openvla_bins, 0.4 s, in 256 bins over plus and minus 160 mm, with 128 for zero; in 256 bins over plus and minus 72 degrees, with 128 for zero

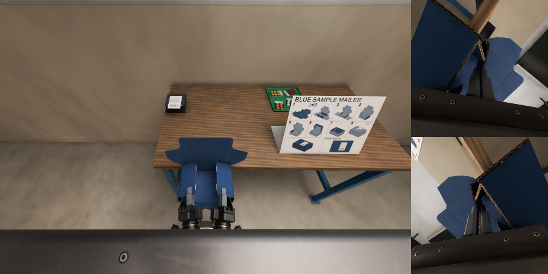R 74 232 647, 8 -79 61, -39 54 75, 2. L -65 230 650, -7 -79 62, -40 -54 -74, 2. Base. Head 0 54. Camera 712, 0 -59 -81

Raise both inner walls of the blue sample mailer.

128 99 94 128 128 128 0 128 99 94 128 128 128 0 128 128 128 128 128
